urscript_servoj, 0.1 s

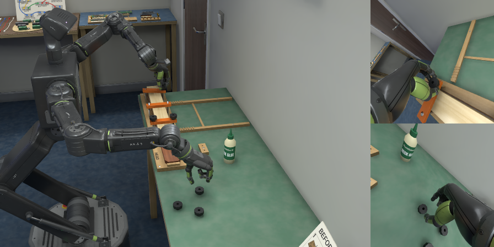R joints 88 79 -85 69 95 -57 -12, 511 -588 63, 0 -1 -100, 100 0 0, 26, tips 15 19 124, 15 75 126, 7 44 74, -10 40 66, -22 39 60. L joints 120 27 -117 106 81 -91 124, 494 157 101, 0 -1 -100, -65 -76 0, 23, tips 17 -28 124, 25 -66 125, 5 -66 125, -10 -43 56, -22 -42 51. Torso joints 336. Base. Camera 235 -1685 916, 17 86 -48, 98 -20 0
servoj([1.5413, 1.3756, -1.4751, 1.1967, 1.6556, -0.9935, -0.2107]) # right
rq_move(186) # right
set_thumb([0.015, 0.019, 0.124]) # right
set_index([0.015, 0.075, 0.126]) # right
set_middle([0.007, 0.044, 0.074]) # right
set_ring([-0.010, 0.040, 0.066]) # right
set_little([-0.022, 0.039, 0.060]) # right
servoj([2.0904, 0.4687, -2.0418, 1.8544, 1.4166, -1.5951, 2.1651]) # left
rq_move(194) # left
set_thumb([0.017, -0.028, 0.124]) # left
set_index([0.025, -0.066, 0.125]) # left
set_middle([0.005, -0.066, 0.125]) # left
set_ring([-0.010, -0.043, 0.056]) # left
set_little([-0.022, -0.042, 0.051]) # left
set_torso([0.336])
set_base([0.000, 0.000, 0.0000])

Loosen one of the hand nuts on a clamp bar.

servoj([1.5419, 1.3758, -1.4750, 1.1991, 1.6543, -0.9939, -0.2085]) # right
set_middle([0.007, 0.044, 0.073]) # right
set_little([-0.021, 0.039, 0.059]) # right
servoj([2.0558, 0.3237, -2.0633, 1.6152, 1.6480, -1.7790, 2.4958]) # left
rq_move(233) # left
set_thumb([0.020, -0.051, 0.116]) # left
set_index([0.022, -0.052, 0.121]) # left
set_middle([0.005, -0.054, 0.120]) # left
set_ring([-0.010, -0.043, 0.055]) # left
set_little([-0.021, -0.041, 0.051]) # left
set_base([0.000, 0.000, -0.0002])
